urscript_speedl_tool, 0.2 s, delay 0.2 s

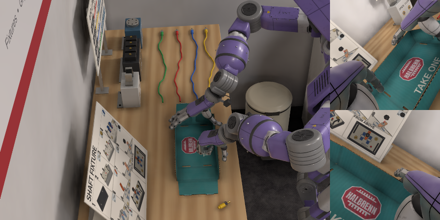R 33 1457 1441, 0 99 -11, -100 -1 -4, 96, tips 15 -37 105, 27 143 97, 5 145 109, -18 145 98. L 75 1411 1271, -1 100 0, 91 1 -42, 53, tips 15 0 124, 15 -93 125, 6 -44 74, -10 -40 66. Base. Camera 1498, -4 68 73, 100 6 0

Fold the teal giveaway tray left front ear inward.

speedl(in_tool([0.000, 0.000, 0.000, 0.00, 0.00, 0.00]), a=5) # right
rq_move(0) # right
set_thumb([0.000, 0.000, 0.000]) # right
set_index([0.000, 0.000, 0.000]) # right
set_middle([0.000, 0.000, 0.000]) # right
set_ring([0.000, 0.000, 0.000]) # right
speedl(in_tool([-0.043, -0.103, 0.075, 0.02, 0.00, 0.16]), a=5) # left
rq_move(114) # left
set_thumb([0.000, 0.000, 0.000]) # left
set_index([0.000, 0.000, 0.000]) # left
set_middle([0.000, 0.000, 0.000]) # left
set_ring([0.000, 0.000, 0.000]) # left
set_base([0.000, 0.000, 0.00])
